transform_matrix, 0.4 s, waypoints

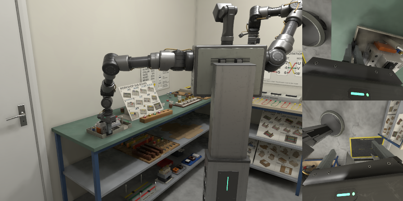R 417 -259 531, 0 0 -100, 90 -44 0, 110. L 185 715 37, 0 0 -100, 59 81 0, 9. Base. Camera -1250 312 635, 96 8 -25, 8 -100 -1
right matrix: 0.436 0.900 -0.003 0.417 0.900 -0.436 0.000 -0.259 -0.001 -0.003 -1.000 0.531; gripper: 0.110
left matrix: -0.808 0.589 0.002 0.185 0.589 0.808 -0.004 0.715 -0.004 -0.002 -1.000 0.037; gripper: 0.009
base: 0.000 0.000 0.000

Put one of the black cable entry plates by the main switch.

right matrix: 0.436 0.900 -0.004 0.418 0.900 -0.436 0.000 -0.259 -0.001 -0.004 -1.000 0.531
left matrix: -0.808 0.590 0.002 0.185 0.590 0.808 -0.002 0.715 -0.002 0.000 -1.000 0.027; gripper: 0.000
